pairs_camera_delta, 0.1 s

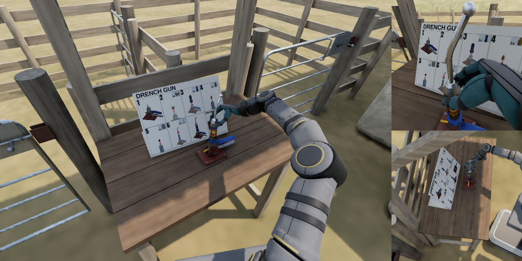R 77 -34 784, -64 73 23, -45 -61 65, 26, tips 13 19 105, 18 57 106, 4 58 105. Base. Camera 710, 0 -73 -68

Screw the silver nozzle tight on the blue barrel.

position x=+0 y=+0 z=-1 rotation rx=+0.0 ry=+1.5 rz=+1.3 grip=-18 thumb thumb_x=+2 thumb_y=+23 thumb_z=-8 index index_x=-1 index_y=-15 index_z=-5 middle middle_x=+0 middle_y=-7 middle_z=-3 | base forward=+0 left=+0 turn_left=+0.0
